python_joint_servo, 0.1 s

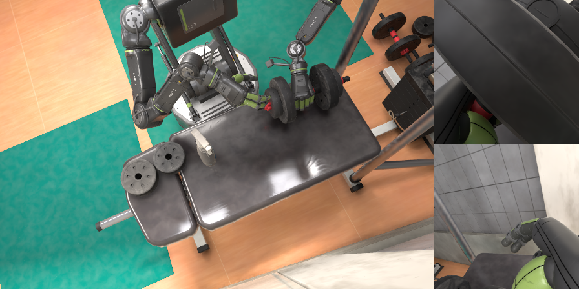R joints 56 24 -35 127 41 -80 90, 471 15 298, 15 82 -55, 99 -10 13, 69, tips 15 5 124, 24 89 125, 6 89 126, -10 40 66, -22 39 59. L joints 81 59 -115 120 -19 -41 102, 513 160 39, 50 -18 -84, -76 36 -53, 19, tips 9 -4 126, 21 -37 68, 6 -39 69, -8 -27 67, -19 -30 67. Torso joints 215. Base. Camera 892 -251 1268, -32 6 -95, 47 88 -10
right.servo_j([0.971, 0.411, -0.608, 2.217, 0.716, -1.394, 1.574])
right.gripper.move(0.069)
right.move_thumb(0.015, 0.005, 0.124)
right.move_index(0.024, 0.089, 0.125)
right.move_middle(0.006, 0.089, 0.126)
right.move_ring(-0.010, 0.040, 0.066)
right.move_little(-0.022, 0.039, 0.059)
left.servo_j([1.417, 1.030, -2.002, 2.097, -0.332, -0.712, 1.782])
left.gripper.move(0.019)
left.move_thumb(0.009, -0.004, 0.126)
left.move_index(0.021, -0.037, 0.068)
left.move_middle(0.006, -0.039, 0.069)
left.move_ring(-0.008, -0.027, 0.067)
left.move_little(-0.019, -0.030, 0.067)
torso.move(0.215)
base.move(0.000, 0.000, 0.000)

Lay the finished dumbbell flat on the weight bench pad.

right.servo_j([0.971, 0.411, -0.608, 2.218, 0.715, -1.395, 1.575])
right.move_index(0.024, 0.089, 0.126)
right.move_middle(0.005, 0.089, 0.125)
right.move_ring(-0.010, 0.040, 0.065)
right.move_little(-0.021, 0.039, 0.059)
left.servo_j([1.487, 1.009, -2.044, 2.124, -0.232, -0.752, 1.697])
left.move_thumb(0.009, -0.006, 0.126)
left.move_index(0.021, -0.039, 0.062)
left.move_middle(0.006, -0.040, 0.067)
left.move_ring(-0.009, -0.028, 0.066)
left.move_little(-0.017, -0.031, 0.064)
base.move(0.000, 0.000, -0.001)
